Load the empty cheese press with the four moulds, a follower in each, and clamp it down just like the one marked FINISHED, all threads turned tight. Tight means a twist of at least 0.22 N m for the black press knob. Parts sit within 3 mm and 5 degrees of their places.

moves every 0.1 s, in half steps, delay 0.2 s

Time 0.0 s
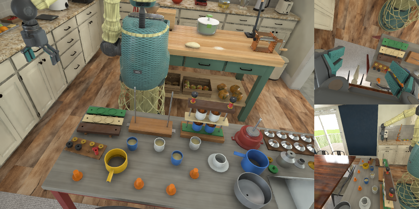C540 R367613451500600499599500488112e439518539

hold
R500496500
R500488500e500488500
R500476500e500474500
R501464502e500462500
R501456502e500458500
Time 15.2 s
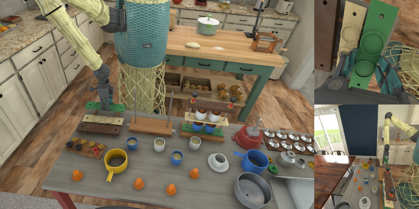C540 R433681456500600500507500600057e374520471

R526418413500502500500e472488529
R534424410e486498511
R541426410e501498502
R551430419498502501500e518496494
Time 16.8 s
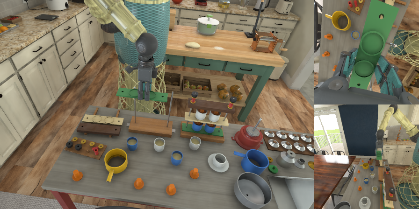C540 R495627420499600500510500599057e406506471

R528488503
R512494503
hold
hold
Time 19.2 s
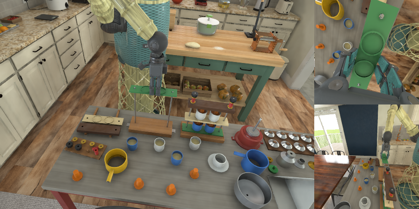C540 R503634434505600492511507599057e415500475

R500524503
R500522503
hold
hold
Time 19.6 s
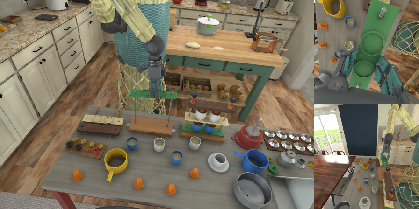C540 R503639435507599490512510599057e418500475

hold
R500508500507500505500
R502520499513500507500e500534464
R502546499515500509500e510546451
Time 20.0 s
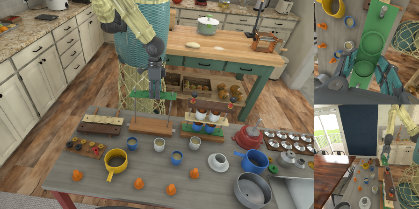C540 R503639435506599491512509599057e419501474

R502568499513500507500
R503588500
R503600500
R501604502500500500500e553548461
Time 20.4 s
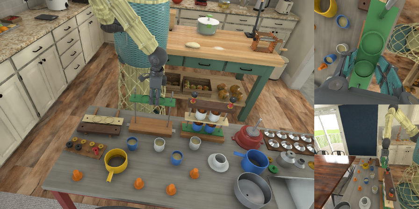C540 R503653434500600500511500599057e424511464

R500604500e552552462
R500604503e554554465
R500598503e557552468
R501582502e549546475
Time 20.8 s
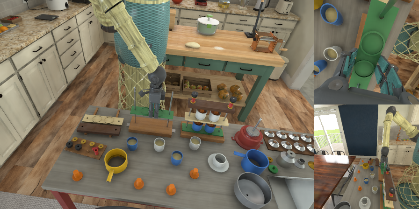C540 R503673434500600501511499599057e432519457

R501566502e540540479
R500548503e527530486
R500532503
R500522503
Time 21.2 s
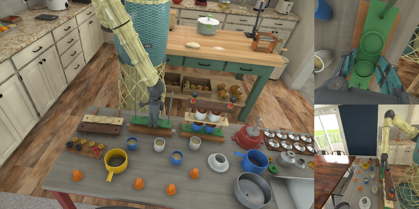C540 R503691434500600500511500599057e444530451

R501514502500500500510
R500508503
hold
R500498500
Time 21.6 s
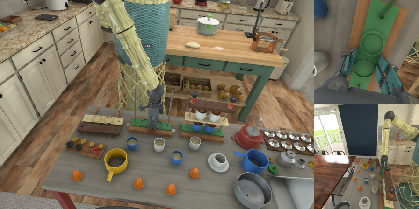C540 R503695434500600500511500599067e447532450

hold
hold
hold
R500484500
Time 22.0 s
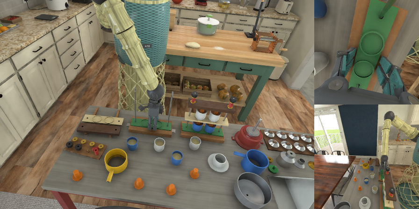C540 R503695434500600500511500599068e447533450

R500464497
R504434489
R509416475500502500500
R519416447500504500500e442482504
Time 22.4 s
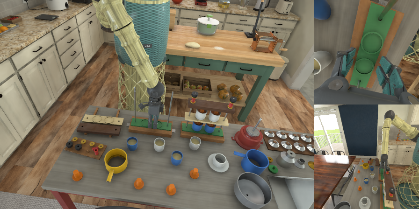C540 R504688433500600500511500599068e443528452

R528432419501506502504
R536456400501508502500
R545476391500510500500
R555490391500510500500e518556468
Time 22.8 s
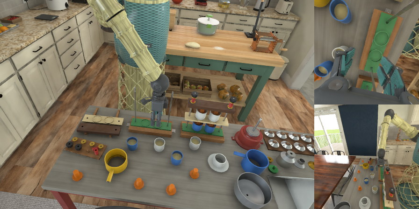C540 R509672418500600500515500599072e434527452

R562498391500510500500
R570512397499510498500
R573520405497508500500
R568524421497506500500
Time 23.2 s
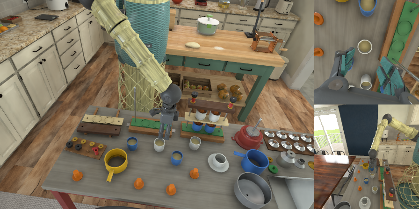C540 R521672395500600501523499597072e441541445

R556524438497504500500e548566483
R534522459497504500500e531548488
R519516475
R510506487
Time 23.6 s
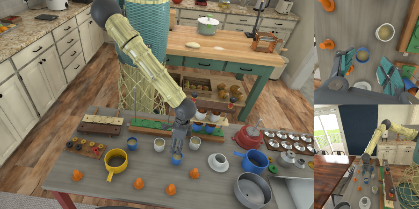C540 R532676382500600501526499597072e450552442

hold
hold
hold
hold
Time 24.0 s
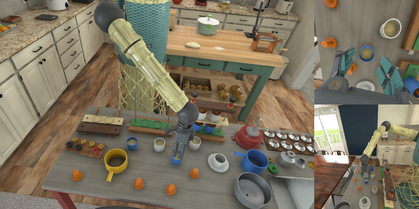C540 R534677379500600500527500596072e453556441

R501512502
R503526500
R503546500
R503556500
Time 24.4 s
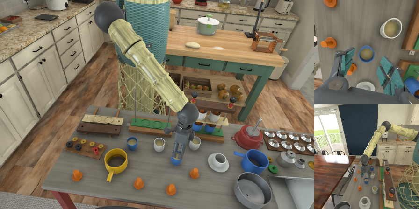C540 R534680380500600500526500596072e454557440

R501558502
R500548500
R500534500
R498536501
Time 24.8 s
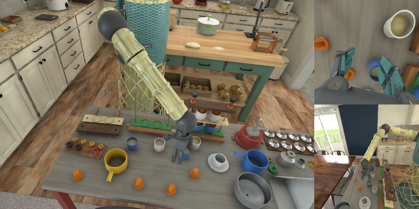C540 R535690380500600501526499596072e456564439

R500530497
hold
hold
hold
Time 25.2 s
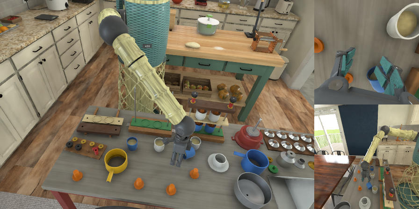C540 R535695379500600501526499596070e457567438

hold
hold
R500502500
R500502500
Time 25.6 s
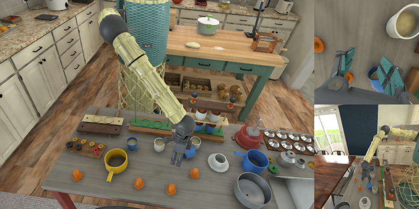C540 R535695379500600500526500596072e457566439

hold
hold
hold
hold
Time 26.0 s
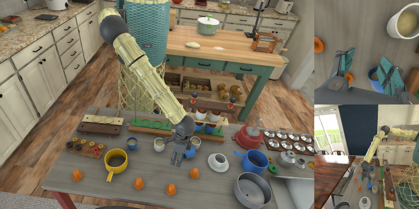C540 R535695379500600500526500596072e457567439

R501486502
R500472500e490486500
R500452500
R498438501
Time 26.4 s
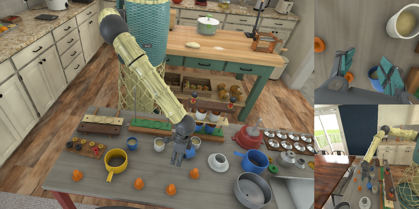C540 R535692379500600500526500596072e457565439

R501434502
R501446502
R500466500
R499482498
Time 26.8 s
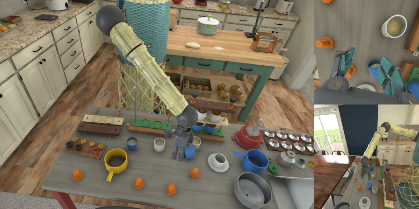C540 R535680380500600500526500596072e454557441

R500492500
hold
R501498502
hold
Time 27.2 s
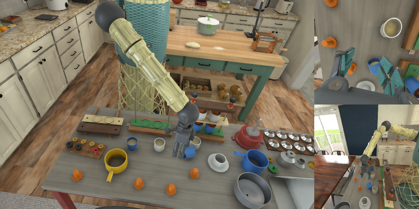C540 R535677379500600500526500596072e454555441

R500500500
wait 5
R500498503
hold
hold
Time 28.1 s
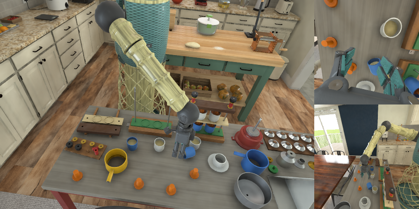C540 R535677380500600500526500596072e454555441

hold
R503500500502496496500
R505502503504492489500
R507508505505486481500
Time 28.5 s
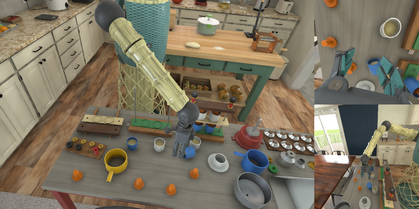C540 R535677380501600500525499597072e453555441

R509512508508480471500e427542475
R511514511507474464500e408560470
R513516513508470458500e407572472
R515516513507470457500e407584476
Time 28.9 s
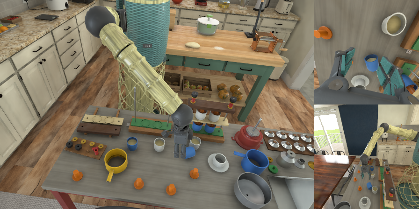C540 R537679382519598507511491599072e440563436

R515516513505470455500e408598480
R514516512501472453500
R513518510500474452500
R514518512497476454500
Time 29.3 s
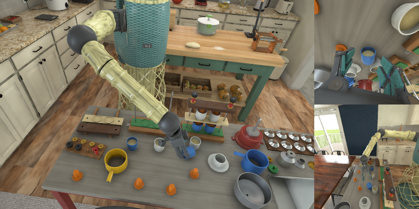C540 R540683384546587517485488598072e421582432

R517520512496480460500
R519522511497484467500
R520528510499490476500
R520530510499496486500
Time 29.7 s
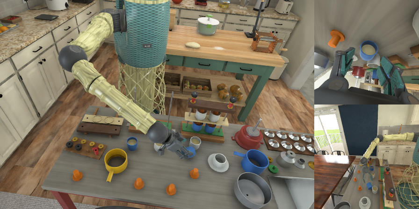C540 R544687387566571524467498595072e411603433

R519528508
R516522508
R513518507
R509518505
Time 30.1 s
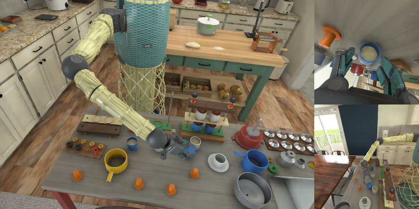C540 R547693388570567525466500594072e412610433

R508514504
R507508502
hold
hold
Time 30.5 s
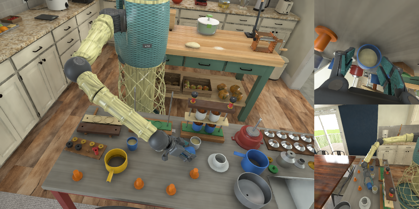C540 R549696389570567526466500594072e414612433

hold
R500498500500500500478
R500498500
hold
hold
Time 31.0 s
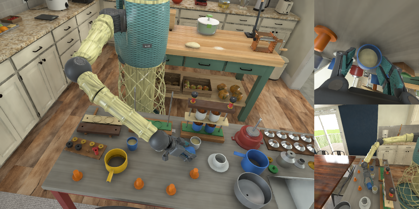C540 R549696389570567525466500594055e414612433

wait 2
R493488498
R485476494500500503500
R479456489497500510500
R479444489493498521500e503424495
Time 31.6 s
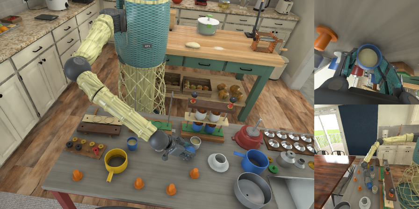C540 R548694388569568525466500594055e413610433

R474448483487498535500
R467466480483500549500
R457484475480500556500
R453498473480500559500
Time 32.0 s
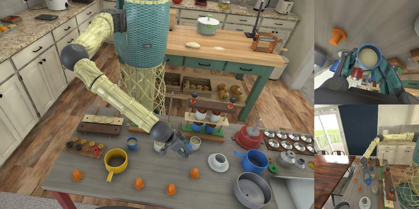C540 R542684385552583519466500594055e418589432

R449506471480500562500
R448506469478500563500e609424519
R449506471477500561500e608442522
R449504471478500560500e613460524
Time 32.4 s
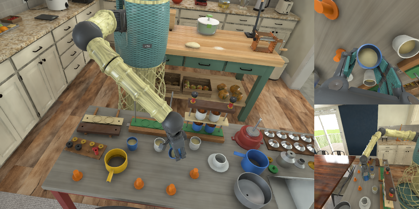C540 R531685378512599506466499594055e437570435

R449504471478502560500e615476527
R451506470478502560500e615496527
R452510471478500560500e611512528
R456516476480500556500
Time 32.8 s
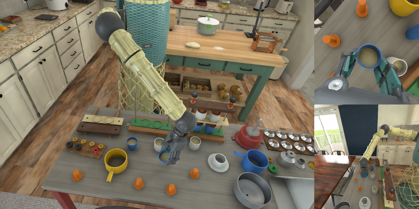C540 R520686372470595491468499595055e459564440

R465530482483500544500
R477542487488500530500
R489540493492498516500
R496532498
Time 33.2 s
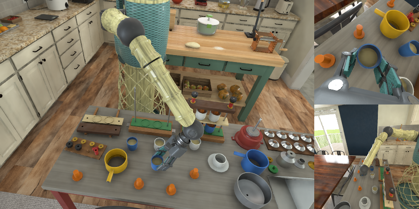C540 R512692368442579481469500595055e476572443

R500522503
R500516503
hold
hold
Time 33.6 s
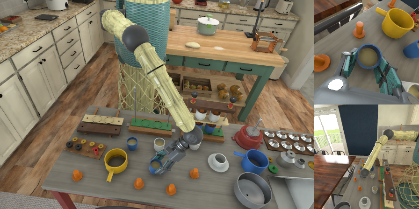C540 R511697367440577479468500595055e479577444

R501504502501500502517
hold
hold
hold
